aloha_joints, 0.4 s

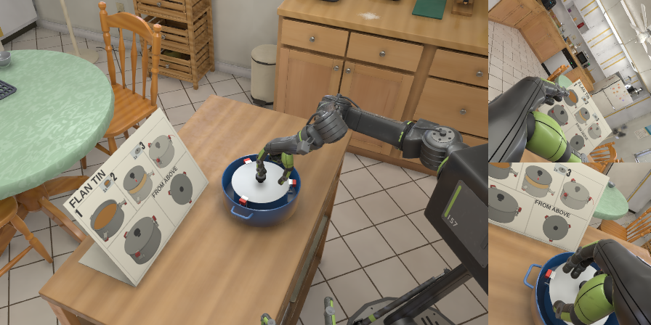R joints 78 58 -51 120 52 -114 95, 481 -314 206, 23 10 -97, 63 -77 7, 41, tips 15 18 124, 24 75 125, 6 75 125, -10 41 65, -21 40 59. L joints 53 34 -22 89 99 -46 58, 595 117 312, -3 -100 9, -100 4 6, 96, tips 15 12 123, 21 -106 124, 4 -106 125, -13 -107 122, -28 -104 102. Torso joints 371. Base. Camera 799 441 1031, -22 -69 -69, -95 30 0
[0.919, 0.588, -0.378, 1.548, 1.722, -0.811, 1.019, 1.00, 0.015, 0.012, 0.123, 0.021, -0.106, 0.124, 0.004, -0.106, 0.125, -0.013, -0.107, 0.122, -0.028, -0.104, 0.102, 1.359, 1.013, -0.882, 2.093, 0.899, -1.995, 1.652, 0.43, 0.015, 0.018, 0.124, 0.024, 0.075, 0.125, 0.006, 0.075, 0.125, -0.010, 0.041, 0.065, -0.021, 0.040, 0.059, 0.371, 0.000, 0.000, 0.000]

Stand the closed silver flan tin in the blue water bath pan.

[0.918, 0.588, -0.379, 1.548, 1.721, -0.811, 1.019, 1.00, 0.015, 0.012, 0.123, 0.021, -0.106, 0.124, 0.004, -0.106, 0.125, -0.013, -0.107, 0.122, -0.028, -0.104, 0.102, 1.482, 0.949, -1.003, 2.076, 0.943, -2.019, 1.736, 0.43, 0.015, 0.018, 0.124, 0.023, 0.075, 0.125, 0.007, 0.075, 0.125, -0.010, 0.041, 0.066, -0.021, 0.039, 0.060, 0.371, 0.000, 0.000, 0.001]
